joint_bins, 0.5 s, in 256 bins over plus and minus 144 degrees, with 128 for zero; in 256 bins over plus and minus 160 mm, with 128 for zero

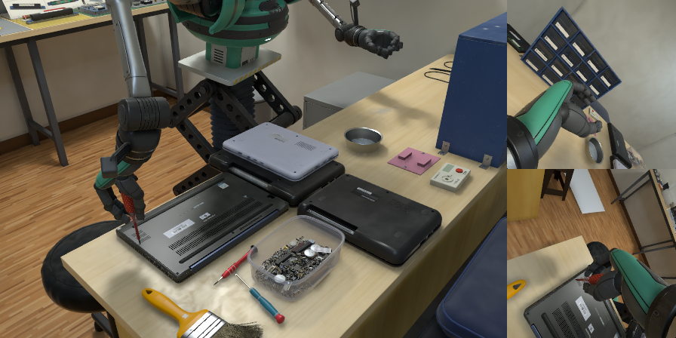R joints 0 121 -50 89 -58 66 -45, 205 -649 90, 15 18 -97, -94 -27 -19, 10, tips 16 32 124, 24 58 125, 6 56 125, -10 43 56, -22 42 51. L joints -66 59 31 137 41 22 95, 363 212 207, 37 -93 -2, -93 -36 -3, 42, tips 15 -18 124, 23 -75 126, 6 -75 125, -10 -40 66, -21 -39 60. Torso joints 228. Base. Camera 765 -1092 584, -47 72 -51, 84 54 -2

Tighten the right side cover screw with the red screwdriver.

128 127 129 126 130 130 131 2 128 128 128 128 128 128 128 128 128 128 128 128 128 128 128 128 128 128 128 128 128 128 112 128 128 128 128 128 128 128 128 128 128 128 128 128 128 128 128 128 128 128
